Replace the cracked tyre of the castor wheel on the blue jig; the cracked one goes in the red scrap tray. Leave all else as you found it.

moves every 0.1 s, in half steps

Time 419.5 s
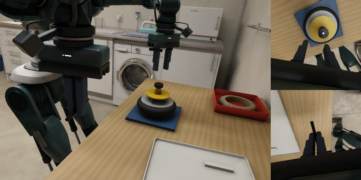C523 R477549334500600500402500519006e403486320 L529550426500600500419500441040e519486501

L517476605502448502500
L515476605502448500500
L515476603502450500500
L514478597500454502500
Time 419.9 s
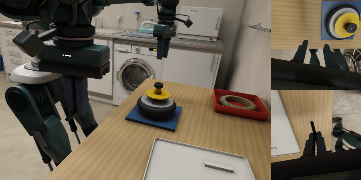C523 R477549334500600500402500519006e403486320 L532544450501600500448500414040e518483523

L512484577500462502500
L509488553502474500500
L503494528502486500500
hold
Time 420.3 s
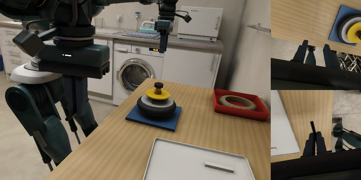C523 R477549334500600500402500519006e403486320 L534541462500600500468500405040e514482534

hold
hold
hold
B500500501
B500500508
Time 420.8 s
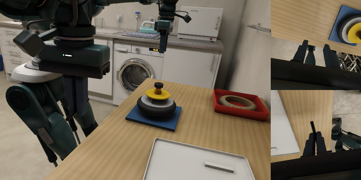C523 R477549334500600500402500519006e403486320 L534542462500600500468500405040e514482534

B500500522
B500500538
L502500502 B500500551
B500500561
